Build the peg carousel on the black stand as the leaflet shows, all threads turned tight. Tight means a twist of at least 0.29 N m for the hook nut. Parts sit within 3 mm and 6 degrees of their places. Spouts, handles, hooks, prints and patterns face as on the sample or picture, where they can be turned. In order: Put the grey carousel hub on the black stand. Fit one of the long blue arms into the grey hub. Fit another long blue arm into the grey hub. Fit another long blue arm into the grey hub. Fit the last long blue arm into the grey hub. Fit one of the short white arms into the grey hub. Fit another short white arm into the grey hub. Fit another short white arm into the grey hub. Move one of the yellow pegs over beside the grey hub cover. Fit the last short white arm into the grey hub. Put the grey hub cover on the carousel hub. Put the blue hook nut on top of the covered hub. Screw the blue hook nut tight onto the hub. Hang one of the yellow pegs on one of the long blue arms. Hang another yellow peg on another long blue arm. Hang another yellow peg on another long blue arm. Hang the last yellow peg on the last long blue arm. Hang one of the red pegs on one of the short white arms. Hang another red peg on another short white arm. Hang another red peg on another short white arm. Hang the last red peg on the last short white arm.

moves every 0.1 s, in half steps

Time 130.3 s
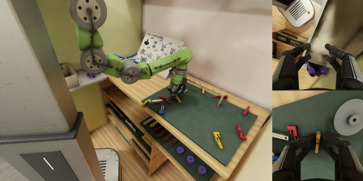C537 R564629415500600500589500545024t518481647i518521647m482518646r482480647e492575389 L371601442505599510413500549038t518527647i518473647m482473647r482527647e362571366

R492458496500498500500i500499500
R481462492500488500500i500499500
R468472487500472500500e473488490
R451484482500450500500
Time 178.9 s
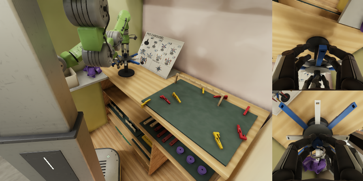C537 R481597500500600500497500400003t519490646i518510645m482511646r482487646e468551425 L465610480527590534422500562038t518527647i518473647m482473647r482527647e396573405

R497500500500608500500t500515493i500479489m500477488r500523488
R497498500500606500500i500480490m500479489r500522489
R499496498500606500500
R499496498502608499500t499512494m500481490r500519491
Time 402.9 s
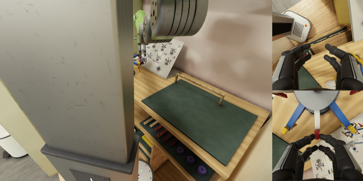C537 R514597497510599495505505600008t518487647i518511647m482509646r482493646e517541424 L450600428506600501479500598039t518527647i518473646m482473647r482527646e427565357

R502500497
R501504496
R500504497
R500506497
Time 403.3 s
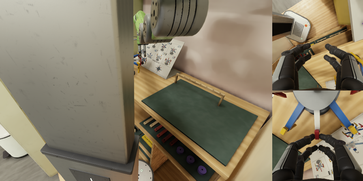C537 R514598498510599495505504600008t518487647i518511647m482509646r482493646e517541424 L450600428506600501479500598039t518527647i518473646m482473647r482527646e427565357

R502506497
R501510496
R501510496
R501506496
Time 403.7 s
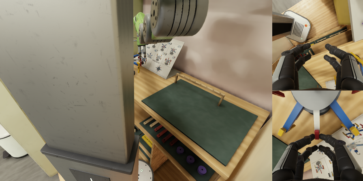C537 R514601497510599495505504600008t518487647i518511647m482509646r482493646e517541424 L450600428506600501479500598039t518527647i518473646m482473647r482527646e427565357

R501504496
hold
hold
Rt500504498i500496498
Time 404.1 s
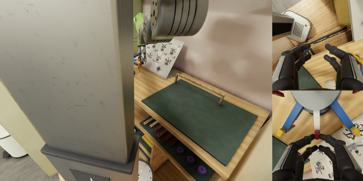C537 R514601497510599495505504600008t518487647i518511647m482509646r482493646e517542424 L450600428506600501479500598039t518527647i518473646m482473647r482527646e427565357

R502498497
hold
R501498496
R500500493500502500500
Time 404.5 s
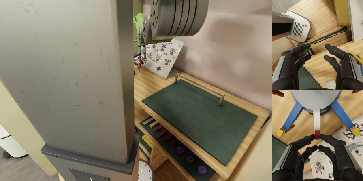C537 R514601497510599495506504600008t518488647i518512647m482509646r482493646e517542424 L450600428506600501479500598039t518527647i518473646m482473647r482527646e427565357

hold
R502498494500502500500
hold
R501498496
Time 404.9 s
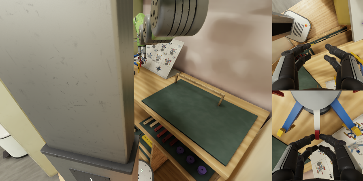C537 R515601497510599495507504600008t518488647i518512647m482509646r482493646e517542423 L450600428506600501479500598039t518527647i518473646m482473647r482527646e427565357

hold
hold
R501498496
R501498496500502500500
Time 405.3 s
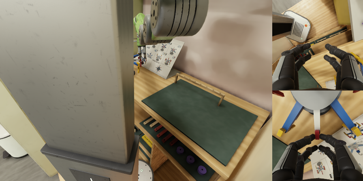C537 R514601497510599495507505600008t518488647i518512647m482509646r482493646e517543423 L450600428506600501479500598039t518527647i518473646m482473647r482527646e427565357

hold
R501498496
hold
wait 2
Rt500501500i500498499
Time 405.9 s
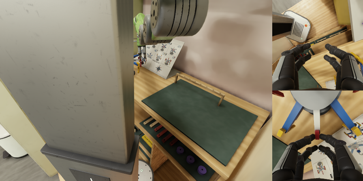C537 R514602497510599495508505600008t518488647i518512647m482509646r482493646e517543423 L450600428506600501479500598039t518527647i518473646m482473647r482527646e427565357

Rt500501500i500499500
Rt500499500i500501500m500501500r500499500
Rt500498500i500502500m500502500r500498500
Rt500497500i500503500m500503500r500497500
